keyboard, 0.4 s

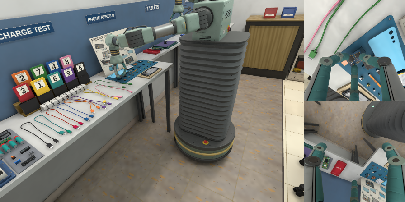R 215 229 1582, 0 100 0, -54 0 -84, 142, tips 0 -82 147, 71 41 147, -71 41 147. L -274 466 1111, 0 100 0, -75 0 66, 30, tips 0 23 146, 20 -11 146, -20 -11 146. Base. Camera 1310, -4 54 84, 100 8 0

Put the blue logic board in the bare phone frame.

L> d23 r2 w5 q1 x14
